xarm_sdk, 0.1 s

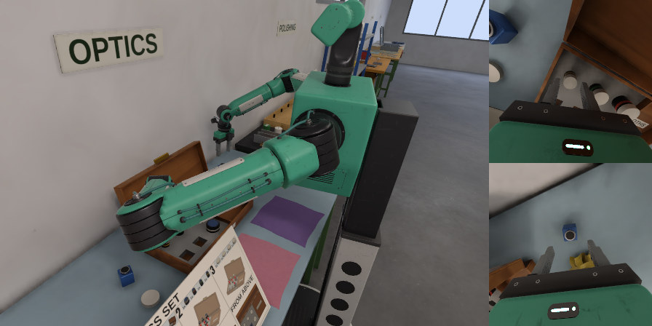R 553 -391 130, 1 0 -100, -34 -94 -1, 68. L 532 216 78, 0 -1 -100, 18 -98 1, 42. Base. Camera 46 898 829, 25 -84 -48, -95 -32 6
right.set_servo_cartesian([553.1, -390.9, 130.3, -179.7, -0.3, -19.7])
right.set_gripper_position(524)
left.set_servo_cartesian([532.2, 215.5, 78.2, 179.5, 0.3, 10.1])
left.set_gripper_position(321)
base.move(0.0, 0.0, 0.0)

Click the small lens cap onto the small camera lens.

right.set_servo_cartesian([553.0, -390.8, 130.0, -179.6, -0.3, -19.7])
left.set_servo_cartesian([532.3, 216.1, 74.8, 179.5, 0.3, 10.1])
